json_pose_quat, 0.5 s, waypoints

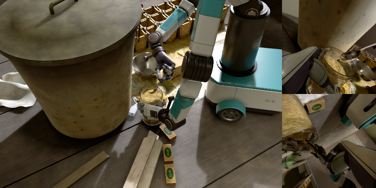R 342 236 276, 8 100 4, -87 9 -49, 0, tips 16 41 121, 24 53 121, 6 55 122, -8 29 64, -17 31 56. L 387 254 134, 15 -88 -44, -98 -19 6, 93, tips 11 11 120, 22 -113 114, 3 -106 122, -13 -105 119, -28 -97 101. Camera 181 1194 1204, 18 -66 -72, -98 -22 -4
{"right": {"position": [0.342, 0.236, 0.276], "rotation": [0.637, -0.583, 0.371, 0.341], "gripper": 0.000, "thumb": [0.016, 0.041, 0.121], "index": [0.024, 0.053, 0.121], "middle": [0.006, 0.055, 0.122], "ring": [-0.008, 0.029, 0.064], "little": [-0.017, 0.031, 0.056]}, "left": {"position": [0.387, 0.254, 0.134], "rotation": [0.354, 0.666, -0.527, 0.392], "gripper": 0.093, "thumb": [0.011, 0.011, 0.120], "index": [0.022, -0.113, 0.114], "middle": [0.003, -0.106, 0.122], "ring": [-0.013, -0.105, 0.119], "little": [-0.028, -0.097, 0.101]}}

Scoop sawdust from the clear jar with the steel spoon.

{"right": {"position": [0.321, 0.180, 0.276], "rotation": [0.619, -0.695, 0.240, 0.275], "thumb": [0.017, 0.053, 0.116], "index": [0.022, 0.046, 0.118], "middle": [0.006, 0.051, 0.120], "ring": [-0.008, 0.029, 0.063], "little": [-0.017, 0.031, 0.057]}, "left": {"gripper": 0.091, "thumb": [0.012, 0.007, 0.120], "index": [0.022, -0.114, 0.114], "middle": [0.004, -0.098, 0.124], "ring": [-0.012, -0.104, 0.119]}}
